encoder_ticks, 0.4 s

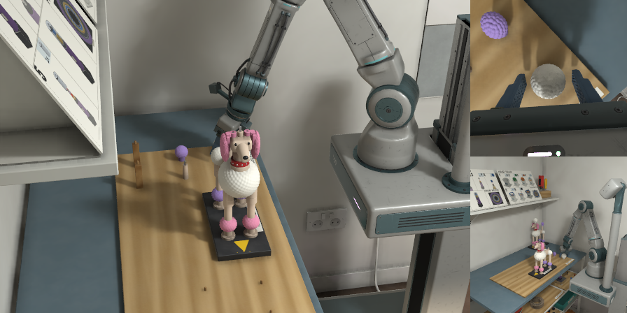R joints 29 26 11 135 -101 12 -63, 457 -170 45, 30 -24 -92, -62 -79 0, 68. Torso joints 531. Camera 680 1471 1037, -13 -84 -53, -99 15 0
2377,2341,2169,3585,897,2182,1332,68,531

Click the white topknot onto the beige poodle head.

2379,2342,2170,3585,891,2181,1333,12,531
